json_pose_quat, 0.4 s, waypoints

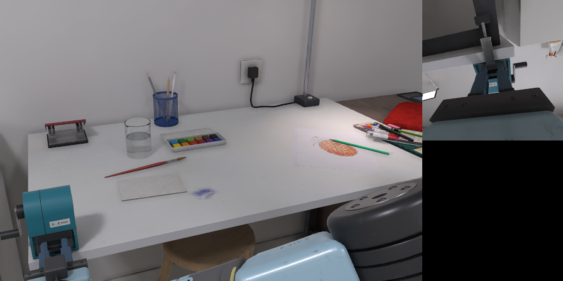R 460 802 22, 100 0 1, 0 100 0, 23. Camera -222 778 495, 86 -34 -38, -37 -93 0
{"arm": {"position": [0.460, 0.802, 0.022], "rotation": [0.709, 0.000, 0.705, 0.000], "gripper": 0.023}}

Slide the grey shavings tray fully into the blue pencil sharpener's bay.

{"arm": {"gripper": 0.040}}
